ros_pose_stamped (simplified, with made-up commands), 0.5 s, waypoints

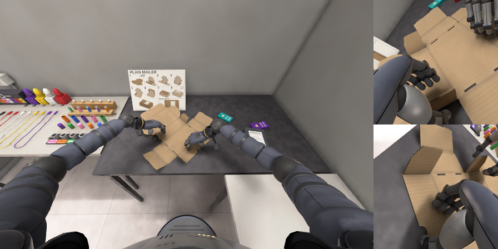R 521 -48 16, 1 4 -100, -1 100 4, 53, tips 16 12 124, 21 81 125, 4 80 125, -12 79 122, -27 82 109. L 591 170 60, -3 -15 -99, -62 78 -10, 50, tips 15 -14 125, 21 -80 126, 4 -79 126, -12 -80 122, -28 -82 109. Base. Head 0 48. Camera 125 -1 672, 67 0 -74, 0 -100 0
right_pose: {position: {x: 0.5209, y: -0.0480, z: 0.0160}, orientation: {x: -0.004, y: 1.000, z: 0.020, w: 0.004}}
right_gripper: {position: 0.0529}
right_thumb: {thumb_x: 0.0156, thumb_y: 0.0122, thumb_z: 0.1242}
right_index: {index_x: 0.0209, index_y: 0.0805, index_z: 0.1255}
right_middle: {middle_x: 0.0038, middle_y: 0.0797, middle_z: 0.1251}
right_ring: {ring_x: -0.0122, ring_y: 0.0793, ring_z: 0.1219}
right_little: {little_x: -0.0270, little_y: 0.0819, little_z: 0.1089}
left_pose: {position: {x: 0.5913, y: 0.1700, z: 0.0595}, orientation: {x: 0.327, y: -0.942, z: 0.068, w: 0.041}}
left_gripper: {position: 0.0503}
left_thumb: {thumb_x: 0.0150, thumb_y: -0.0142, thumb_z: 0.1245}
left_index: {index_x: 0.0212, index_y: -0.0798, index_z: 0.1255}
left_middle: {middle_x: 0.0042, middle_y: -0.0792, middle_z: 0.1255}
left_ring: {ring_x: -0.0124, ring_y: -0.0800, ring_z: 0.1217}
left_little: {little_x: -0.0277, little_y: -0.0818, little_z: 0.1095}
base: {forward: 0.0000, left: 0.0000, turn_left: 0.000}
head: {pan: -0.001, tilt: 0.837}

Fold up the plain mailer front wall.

right_pose: {position: {x: 0.5188, y: -0.0494, z: 0.0017}, orientation: {x: -0.012, y: 1.000, z: 0.001, w: 0.001}}
right_gripper: {position: 0.0377}
right_thumb: {thumb_x: 0.0074, thumb_y: 0.0313, thumb_z: 0.1213}
right_index: {index_x: 0.0229, index_y: 0.0711, index_z: 0.1255}
right_middle: {middle_x: 0.0043, middle_y: 0.0814, middle_z: 0.1267}
right_ring: {ring_x: -0.0121, ring_y: 0.0794, ring_z: 0.1220}
right_little: {little_x: -0.0270, little_y: 0.0820, little_z: 0.1089}
left_pose: {position: {x: 0.5934, y: 0.1704, z: 0.0557}, orientation: {x: 0.326, y: -0.942, z: 0.068, w: 0.041}}
left_gripper: {position: 0.0398}
left_thumb: {thumb_x: 0.0150, thumb_y: -0.0192, thumb_z: 0.1245}
left_index: {index_x: 0.0212, index_y: -0.0748, index_z: 0.1255}
left_middle: {middle_x: 0.0042, middle_y: -0.0742, middle_z: 0.1255}
left_ring: {ring_x: -0.0124, ring_y: -0.0750, ring_z: 0.1217}
left_little: {little_x: -0.0277, little_y: -0.0778, little_z: 0.1095}
